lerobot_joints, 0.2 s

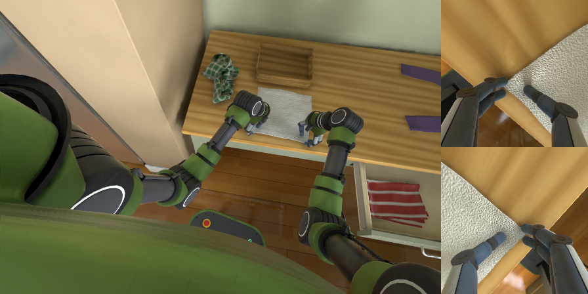R joints 1 14 89 30 -78 129, 595 -175 763, -1 -1 -100, -64 -77 2, 26, tips 0 -23 145, 12 19 146, -12 20 146. L joints -18 11 93 12 -67 161, 562 46 763, -1 1 -100, 81 -59 -2, 26, tips 0 23 145, 12 -19 146, -12 -21 146. Torso joints 560. Base. Head 21 65. Camera 87 22 1544, 39 15 -91, 36 -93 0
{"right_j1.pos": 0.7, "right_j2.pos": 14.2, "right_j3.pos": 88.6, "right_j4.pos": 30.1, "right_j5.pos": -77.6, "right_j6.pos": 129.1, "right_grip.pos": 21, "right_thumb_x.pos": 0.0, "right_thumb_y.pos": -23.4, "right_thumb_z.pos": 144.7, "right_index_x.pos": 11.5, "right_index_y.pos": 19.0, "right_index_z.pos": 146.4, "right_middle_x.pos": -11.5, "right_middle_y.pos": 20.3, "right_middle_z.pos": 146.4, "left_j1.pos": -17.6, "left_j2.pos": 10.7, "left_j3.pos": 93.4, "left_j4.pos": 12.4, "left_j5.pos": -67.0, "left_j6.pos": 160.6, "left_grip.pos": 21, "left_thumb_x.pos": 0.0, "left_thumb_y.pos": 23.3, "left_thumb_z.pos": 144.6, "left_index_x.pos": 11.5, "left_index_y.pos": -19.2, "left_index_z.pos": 146.5, "left_middle_x.pos": -11.5, "left_middle_y.pos": -21.0, "left_middle_z.pos": 146.3, "t1.pos": 560.3, "forward.pos": 0.0, "left.pos": 0.0, "turn_left.pos": 0.0, "pan.pos": 20.9, "tilt.pos": 65.1}

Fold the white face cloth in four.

{"right_j1.pos": 0.3, "right_j2.pos": 14.8, "right_j3.pos": 87.2, "right_j4.pos": 29.3, "right_j5.pos": -77.2, "right_j6.pos": 129.4, "right_grip.pos": 15, "right_thumb_x.pos": 0.0, "right_thumb_y.pos": -20.4, "right_thumb_z.pos": 145.7, "right_index_x.pos": 11.5, "right_index_y.pos": 14.0, "right_index_z.pos": 146.4, "right_middle_x.pos": -11.5, "right_middle_y.pos": 16.3, "right_middle_z.pos": 146.3, "left_j1.pos": -17.7, "left_j2.pos": 11.7, "left_j3.pos": 91.5, "left_j4.pos": 12.1, "left_j5.pos": -67.6, "left_j6.pos": 160.8, "left_grip.pos": 16, "left_thumb_x.pos": 0.0, "left_thumb_y.pos": 20.3, "left_thumb_z.pos": 145.6, "left_index_x.pos": 11.5, "left_index_y.pos": -14.2, "left_index_z.pos": 146.5, "left_middle_x.pos": -11.5, "left_middle_y.pos": -17.0, "left_middle_z.pos": 146.3, "t1.pos": 559.5, "forward.pos": -0.1, "left.pos": 0.0, "turn_left.pos": 0.0, "pan.pos": 20.9, "tilt.pos": 65.1}
